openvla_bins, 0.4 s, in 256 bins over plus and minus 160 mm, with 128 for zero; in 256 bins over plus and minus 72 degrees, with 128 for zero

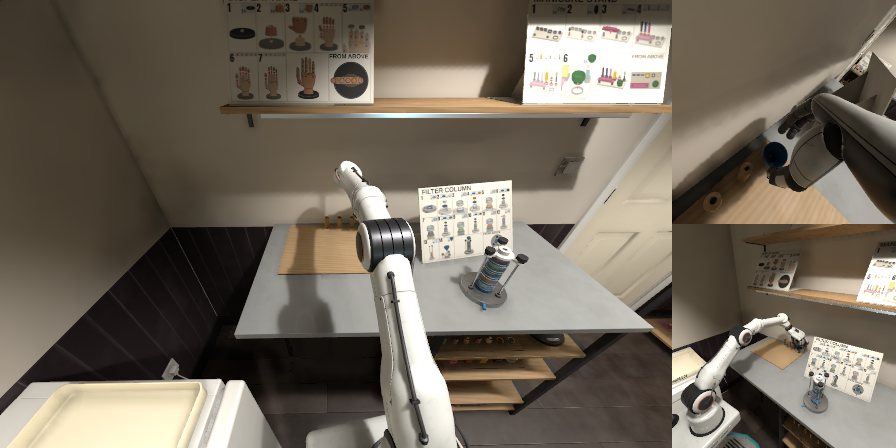R 142 -40 1032, -5 69 72, 92 -24 30, 69, tips 21 21 176, 34 111 178, 9 112 178, -14 57 94, -30 55 85. Base. Camera 1553, 0 -82 -57

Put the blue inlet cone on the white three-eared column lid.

127 145 139 128 128 128 128 128 128 128 128 128 128 128 128 128 128 128 128 128 128 128 128 128 128
